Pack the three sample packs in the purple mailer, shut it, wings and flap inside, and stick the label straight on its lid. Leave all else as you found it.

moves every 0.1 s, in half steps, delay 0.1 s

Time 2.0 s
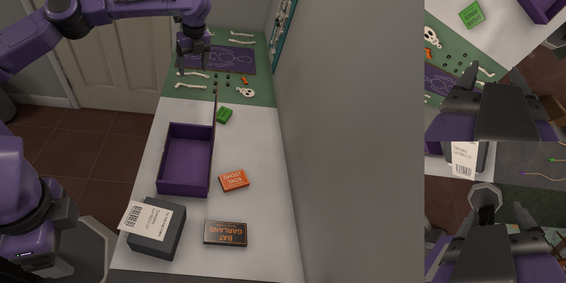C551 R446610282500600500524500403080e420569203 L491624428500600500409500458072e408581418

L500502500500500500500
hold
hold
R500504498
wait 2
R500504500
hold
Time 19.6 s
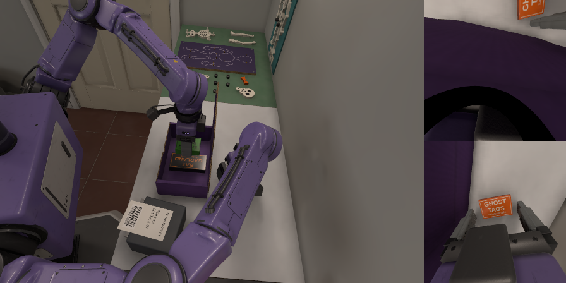C551 R528654349491597524594500534094e486607259 L491643362500600500494500400049e426570409

R498524496 L498526496
R498548494 L498554498
R498566494 L498576498
R498568494 L500582498
R498548496 L500572498e520534529
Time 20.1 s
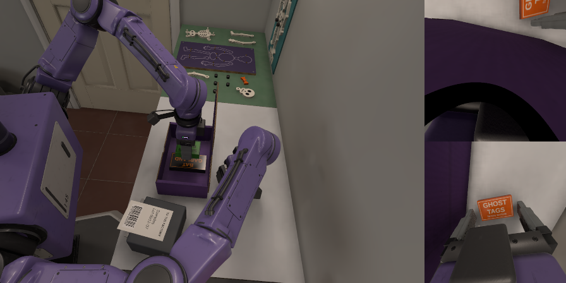C551 R528659348491597524594500534094e487609259 L491649362500600501495501400049e428571409

R496528496 L498558498
L498538498
hold
hold
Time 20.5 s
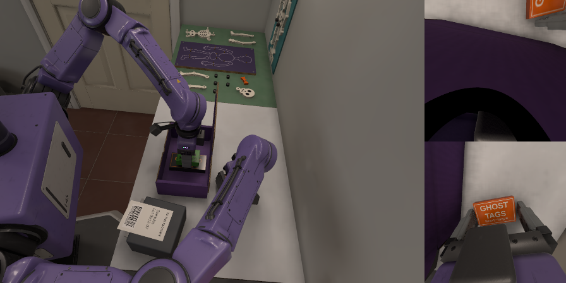C551 R528665348491597524594500534094e487611259 L491659362500600500495500400049e431574409

hold
hold
R498502496500500500488 L500500498500500500519
hold
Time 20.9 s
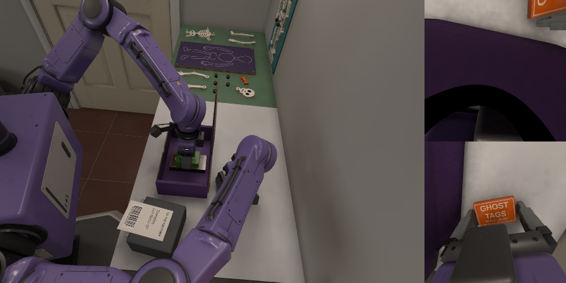C551 R528665348491597524594500534094e487611259 L491660362500600500494500400049e431574410

hold
hold
L498494496
R496502496500500500497 L498464496
R496496496 L496428498
